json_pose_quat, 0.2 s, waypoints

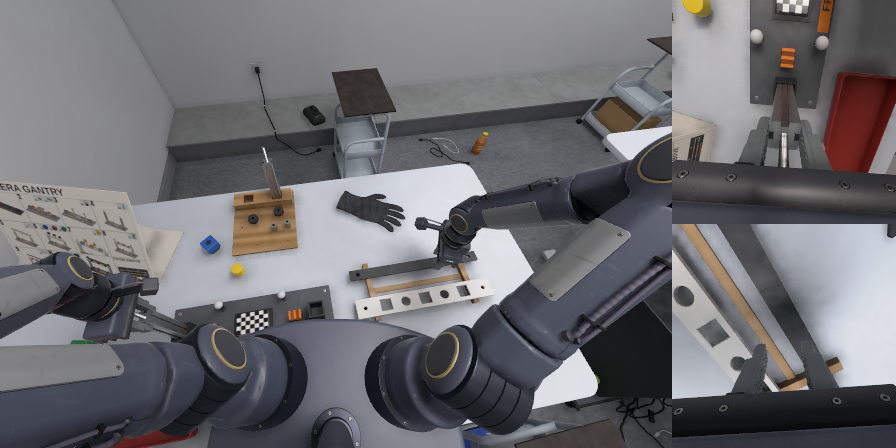R 361 -288 88, 0 0 -100, 97 -26 0, 36. L 171 400 200, 1 0 -100, -99 -17 -1, 29. Base. Head 0 58. Camera 40 0 786, 53 0 -85, 0 -100 0
{"right": {"position": [0.361, -0.288, 0.088], "rotation": [0.001, 0.793, 0.610, 0.001], "gripper": 0.036}, "left": {"position": [0.171, 0.400, 0.200], "rotation": [0.003, -0.764, 0.645, -0.002], "gripper": 0.029}, "base": [0.000, 0.000, 0.000], "head": [0.002, 1.011]}

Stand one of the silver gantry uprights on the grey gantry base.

{"left": {"position": [0.171, 0.400, 0.194], "rotation": [0.004, -0.764, 0.645, -0.003], "gripper": 0.016}, "head": [0.002, 1.009]}
